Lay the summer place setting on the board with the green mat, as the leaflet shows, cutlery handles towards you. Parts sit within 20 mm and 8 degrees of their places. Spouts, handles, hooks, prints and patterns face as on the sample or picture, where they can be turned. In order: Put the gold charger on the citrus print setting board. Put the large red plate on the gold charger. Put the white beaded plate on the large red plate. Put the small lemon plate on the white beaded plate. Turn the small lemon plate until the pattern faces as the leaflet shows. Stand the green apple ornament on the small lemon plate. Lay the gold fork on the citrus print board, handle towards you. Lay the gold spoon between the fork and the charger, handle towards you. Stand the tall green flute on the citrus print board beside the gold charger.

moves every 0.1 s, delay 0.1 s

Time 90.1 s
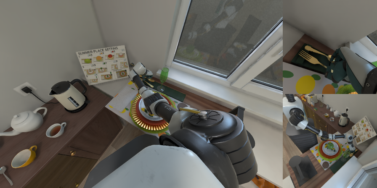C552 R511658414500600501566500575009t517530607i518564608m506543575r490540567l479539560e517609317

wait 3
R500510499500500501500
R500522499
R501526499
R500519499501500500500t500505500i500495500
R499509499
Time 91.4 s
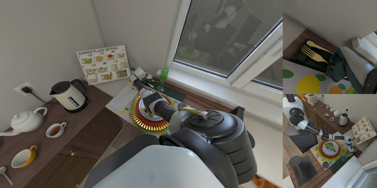C552 R511668415499600501566500575000t517535607i519556608m506543575r490540567l479539560e516608318

Rt500499499i500499499
Rt501502498i501498498m500500498r500500498l500500499
Rt501503497i501497497m500500497r500500497l500500497
R499497499t500504498i500496498m500500497
R499493498t500503499m500500497r500500497l501500497
R499487498m500500497r500500497l501501497
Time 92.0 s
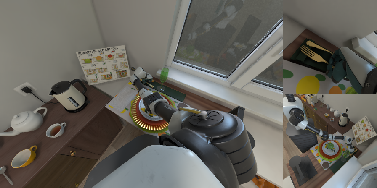C552 R511668415499600501566500575000t518536605i519554608m506543572r490540564l479539558e516608318

R499478497i501496498m500500497r500500497
R499473496t500504499m500500497r500500497l500500498
R499479496m500500497l500501498
hold
Rm500501498r500501498l500501499
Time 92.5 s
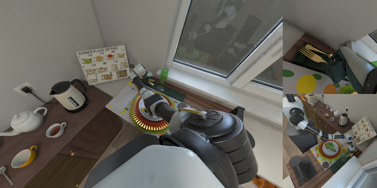C552 R510659414499600501566500575000t517536606i519554608m507544567r490540560l479540554e517610316

hold
hold
R484495490500511504500
R468492480499522509500
R457491473499529511500
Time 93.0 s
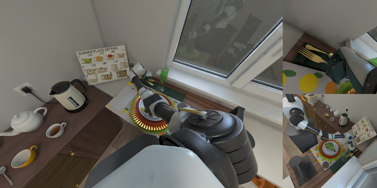C552 R507659412495600501573503569000t517536606i519554608m507545565r490541558l479541553e515610316

R458491473498529510500
R458493471498529510500
R459494471498530510500
R460497468498530509500
R460497468498530508500
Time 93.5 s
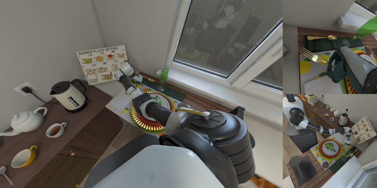C552 R486656398479598505595519524000t517536606i519554608m507545565r490541558l479541553e502605314

R460500465497530508500
R460500465497530507500
R461502465497530507500
R461503465497530506500
R464505466497529505500
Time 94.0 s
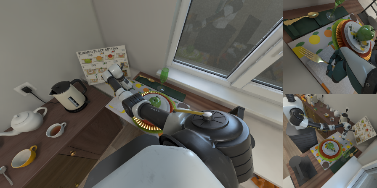C552 R466657382472595514591531474000t517536606i519554608m507545565r490541558l479541553e491601310

R467508468497526504500
R477515477498518503500
R488518488499510502500
R496515495
R500509498t500502499r500501500
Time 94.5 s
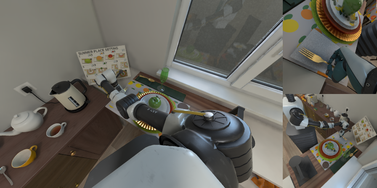C552 R454664371473594520576534445000t517536606i519554608m507545565r490541558l479541553e485598307

R501504499t500501500i500499499
Rt500499500i500501500r500499500
Rt500497500i500503500r500499500
Rt500494501i500505500
Rt500494500i499510499m500499504r500500502l500499502
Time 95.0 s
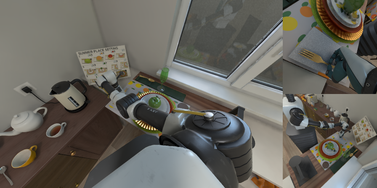C552 R454666371472594520576534445001t517534606i519556608m507545565r490541558l479541553e485598307

Rt500497500i499507500m500500506r500498503l500500503
Ri499504500m500500506r500500505l500499503
R500497499m500500505r500500504l500500503
R500491499r500501503
R499484498r500500502l500500502
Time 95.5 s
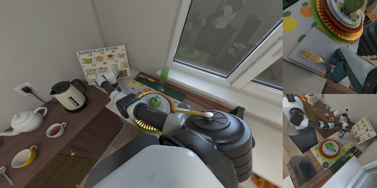C552 R454666371472594520576534445008t517530606i518563608m507544572r491540563l478540556e485598307

R499478498r500500502
R500476498
R500482499m500500501l501499502
hold
hold
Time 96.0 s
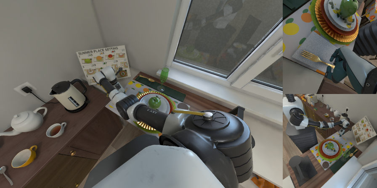C552 R454657371472594520576534445008t517530606i518564608m507544574r491540566l479539559e485599306

hold
R516499513501488499500
R533499526503476497500
R543500535503469496500
R542500534503468496500
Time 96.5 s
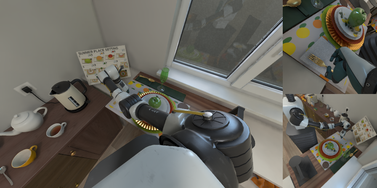C552 R462657378471594516587533463008t517530606i518564608m507544574r491540566l479539560e488600308

R541499535503468496500
R540498534504468495500
R539498534504468494500
R539498533503469494500
R539497533503469493500
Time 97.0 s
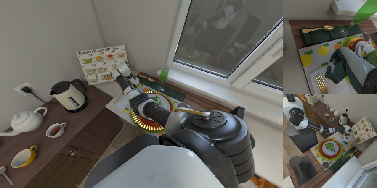C552 R482658396473596505595526516008t517530606i518564608m507544574r491540566l479539560e499604313

R539497532503469493500
R538497531504469492500
R537497531504469492500
R536497530504469491500
R536496530504469491500
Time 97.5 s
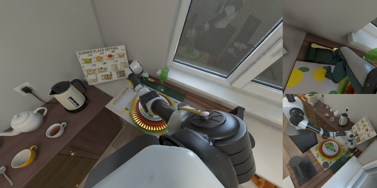C552 R500658411484599498579514560008t517530606i518564608m507544574r491540566l479539560e511606318

R535496529505470491500
R533496527505472491500
R521497516503482494500
hold
hold
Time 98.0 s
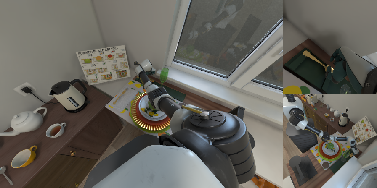C552 R517657425499600500543501590008t517530606i518564608m507544574r491540566l479539560e521604323

hold
hold
hold
B501501499
B506507494
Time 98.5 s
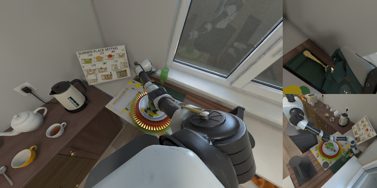C552 R517657425499600500543500590008t517530606i518564608m507544574r491540566l479539560e522604323

B516518485
B527528476
B533535471
B533535471
B527529476
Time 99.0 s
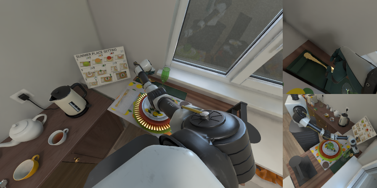C552 R515656425499600500543500590008t517530606i518564608m507544574r491540566l479539560e522604323

R506499500 B518518484
hold
hold
hold
hold
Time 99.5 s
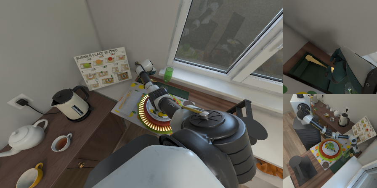C552 R518657425499600500543500590008t517530606i518564608m507544574r491540566l479539560e523605322

hold
hold
hold
hold
hold
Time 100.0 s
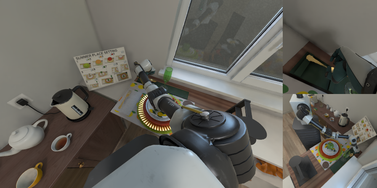C552 R516657425499600500543500590008t517530606i518564608m507544574r491540566l479539560e522604323

hold
hold
R500511498
R500523499500501499500
R501526498
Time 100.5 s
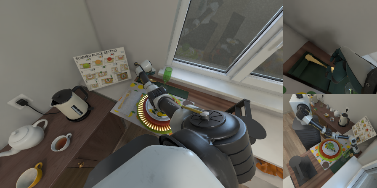C552 R517660425499600500543500590008t517530606i518564608m507544574r491540566l479539560e521604323

R500518499t500505500i500495500
R500510498
Ri500495500
Ri501495500
Rt500501500i501495500
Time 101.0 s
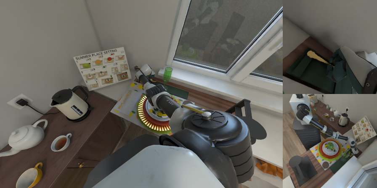C552 R517667425500600500544500590001t517535606i518558608m507544574r491540566l479539560e519601325

Rt500502500i501495500
Rt500502500i500495499
Rt500499499i500499499
Rt501501498i501497498m500500498r499500499l500500498
Rt501503498m500500497r500500497l500500497
R500497498i500496498m500500497
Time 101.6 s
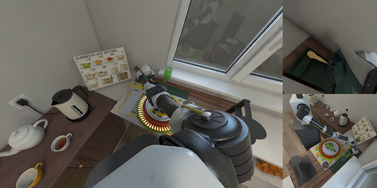C552 R517667425500600500544500590000t517535606i519554608m507544574r491540566l479539560e519601325

R500493498t500504499m500500497r500500497l501500497
R500487497m500500497r500500497
R499478496i501496498m500500497l501501498
R498473495m500500497r500500497l500500498
R499479496m500500497l500500498
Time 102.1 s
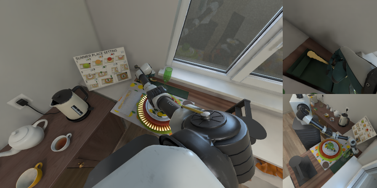C552 R517663425500600500544500590000t517536606i519553608m507544569r491540561l479539555e520603323

R499489497
Rm500500497r499501498l500501498
hold
R500498499
R492497490498494499500m500501499r500501499l500501499
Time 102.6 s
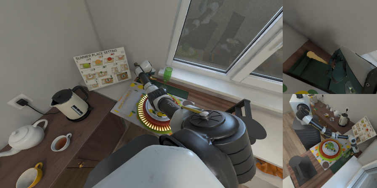C552 R517658424500600500544500590000t517536606i519553608m507544565r490540558l479540552e522605322

R479497473495482497500
R467497458493473496500
R464497452492469497500r500502499
R466496451493468498500
R468497451494468499500
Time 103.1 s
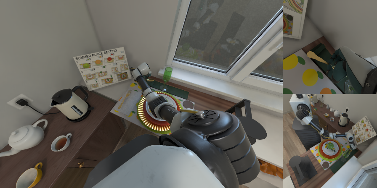C552 R506658411505600493515507599000t517536606i519553608m507545564r490542557l478541551e523615313

R470498450496468501500
R472499451498468503500
R475499449499468504500
R476499448499468505500
R477499448500468506500
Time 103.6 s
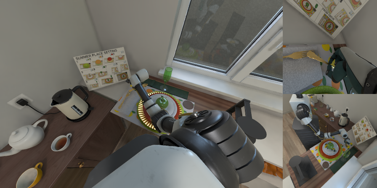C552 R492658386509599491461511591000t517536606i519553608m507545564r490543556l478541551e527626297

R478500449501468507500
R479502449502469507500
R481504451503470507500
R485510460503475506500
R490517474502484505500
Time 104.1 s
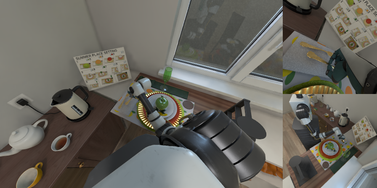C552 R482659362502600497419503558000t517536606i519553608m507545564r490543556l478541551e533632282

R495518487500493503500
R498515495
R499508499500499500500t500502498i500498499
R499503500t500501500i500499500
Rt500498500i500502500
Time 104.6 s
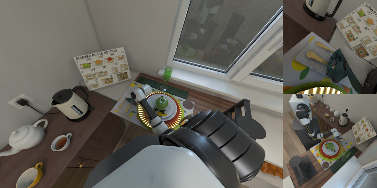C552 R479666355497600499411498545000t517536606i519553608m507545564r490543556l478541551e535633276

Rt500495500i500505500
Rt500491501i499511499m500499503r500499502l500499502
Rt500496500i499509500m500499506r500498504l500499504
Rm500499507r500499503l500499503
Rm499500506r500499506l501499505
